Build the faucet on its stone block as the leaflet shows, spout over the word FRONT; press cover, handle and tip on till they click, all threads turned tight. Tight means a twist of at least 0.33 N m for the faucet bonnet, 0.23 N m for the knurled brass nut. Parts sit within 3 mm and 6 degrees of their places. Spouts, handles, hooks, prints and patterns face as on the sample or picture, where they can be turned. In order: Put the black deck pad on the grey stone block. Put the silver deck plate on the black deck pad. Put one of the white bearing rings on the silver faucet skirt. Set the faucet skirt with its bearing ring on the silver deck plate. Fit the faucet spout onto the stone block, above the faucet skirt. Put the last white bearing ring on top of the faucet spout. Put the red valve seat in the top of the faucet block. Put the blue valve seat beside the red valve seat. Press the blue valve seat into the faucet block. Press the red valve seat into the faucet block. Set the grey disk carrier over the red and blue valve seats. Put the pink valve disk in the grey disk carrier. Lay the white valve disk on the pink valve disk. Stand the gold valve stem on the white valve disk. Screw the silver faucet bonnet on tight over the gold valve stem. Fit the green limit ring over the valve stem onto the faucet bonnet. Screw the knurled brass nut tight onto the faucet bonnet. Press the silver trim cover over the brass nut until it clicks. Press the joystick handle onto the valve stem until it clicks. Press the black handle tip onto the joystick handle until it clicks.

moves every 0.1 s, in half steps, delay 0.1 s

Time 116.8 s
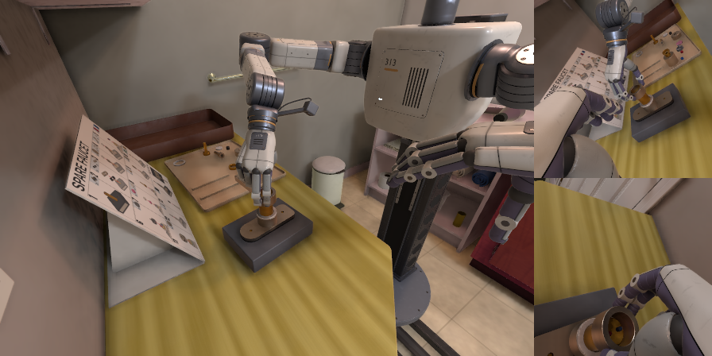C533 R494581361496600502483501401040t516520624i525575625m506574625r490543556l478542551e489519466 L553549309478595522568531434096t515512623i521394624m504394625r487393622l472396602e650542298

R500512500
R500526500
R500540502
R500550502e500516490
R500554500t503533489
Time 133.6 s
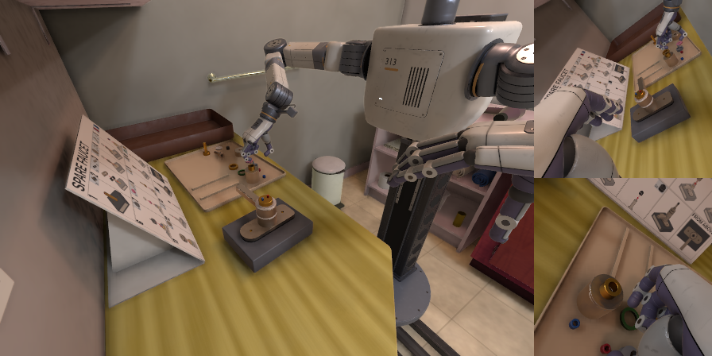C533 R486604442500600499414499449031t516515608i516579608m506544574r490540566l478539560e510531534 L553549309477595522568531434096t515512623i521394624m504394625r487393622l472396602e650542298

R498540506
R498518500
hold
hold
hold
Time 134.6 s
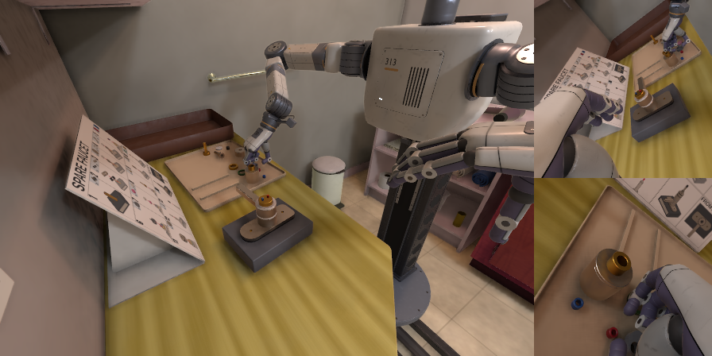C533 R485611442500600500414500449014t517526606i517566608m506544574r490540566l478539560e509532534 L553549309478595522568531434096t515512623i521394624m504394625r487393622l472396602e650542298

R500514500t500502500
R500514498502500500500t500496499i501497499m500500499l501500499
R500512498t500496500i500499500m500499500l501500500
R500514500t500499500m500500501
R500514502t500504499i500498499m500500499r500501499l500500499
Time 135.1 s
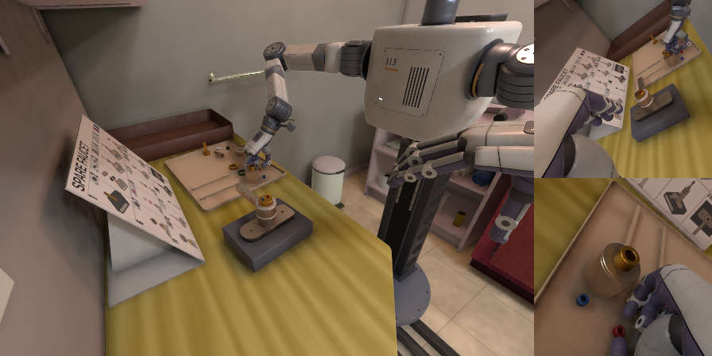C533 R485614442500600501414500449012t517526606i518563607m506543574r490540566l479539559e508533532 L553549309478595522568531434096t515512623i521394624m504394625r487393622l472396602e650542298

R500512502t501506498i501495498m500500497r500500497l500500497
R500508500t500501500i500499500m499500500r500500501l500501500
Rt500500501i499502501m500500502r500500501l500500501
hold
R500502500l500500501
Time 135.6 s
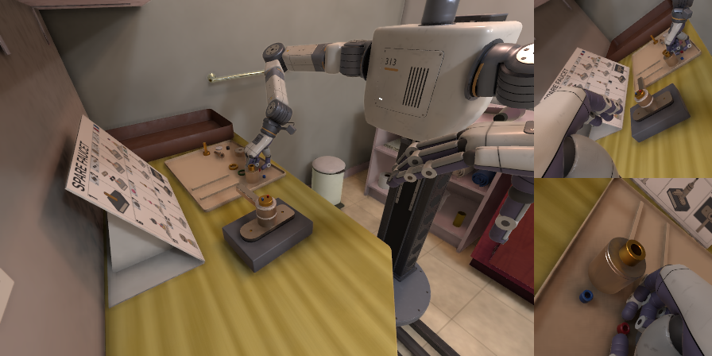C533 R485616442500600501414500449008t517530606i518562607m506543574r490540566l479539559e508534532 L553549309478595522568531434096t515512623i521394624m504394625r487393622l472396602e650542298

Ri500501500
hold
Rt500505500i500495500
Ri500495500
Ri500495500
Rt500502500i500495500
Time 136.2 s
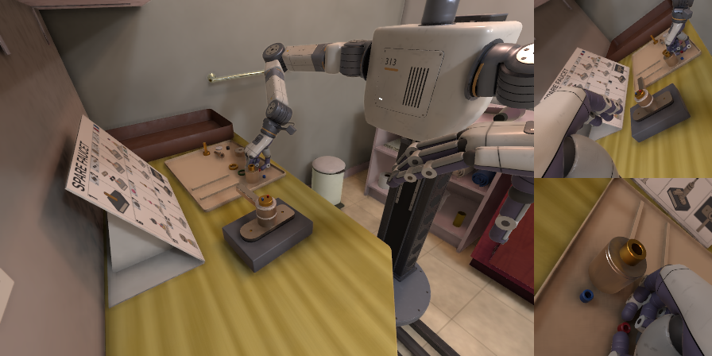C533 R485616442500600501414500449003t517534606i518560608m506543575r490540566l478539560e508534532 L553549309478595522568531434096t515512623i521394624m504394625r487393622l472396602e650542298

Ri500497500
Rt500499499i500498499m500500499
Rt501503497i501496497m500500497r500500497l501500498
Rt501506496i501494496
Rm500500497r500500497l501500497
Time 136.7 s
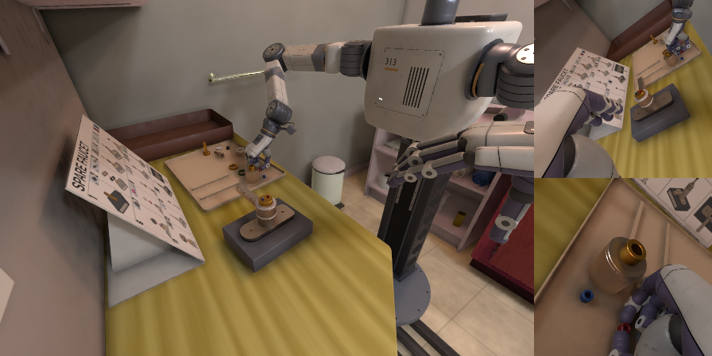C533 R485616442500600501414500449001t517534606i519557607m507543573r490540565l479539559e508534532 L553549309478595522568531434096t515512623i521394624m504394625r487393622l472396602e650542298

Rt501507497i501493497m500500497r500500497
Rm500500497r500500497l501500498
Rm500500497r500500497l500500498
Rt501508497m500500497r500500497l500500498
R500498500
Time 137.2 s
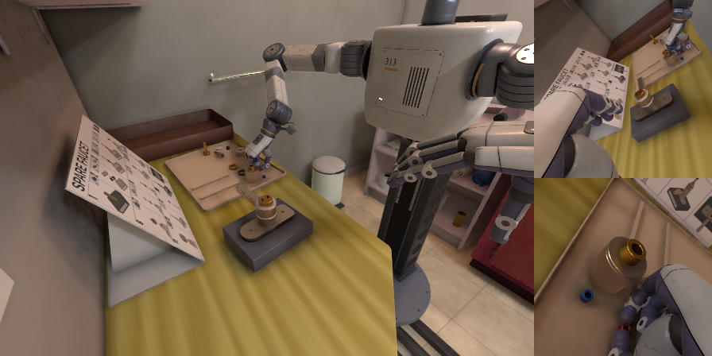C533 R485616442500600501414500449000t518535606i519556608m507544568r490540560l479539555e508534532 L553549309478595522568531434096t515512623i521394624m504394625r487393622l472396602e650542298

R500490500m500500497r500501498l500501498
R500476500e504488508
R500452500500496500500e513480515 Le502498500
R500432496500488500500i502492496m500501498r500501498l500501498
R501424484500476502500
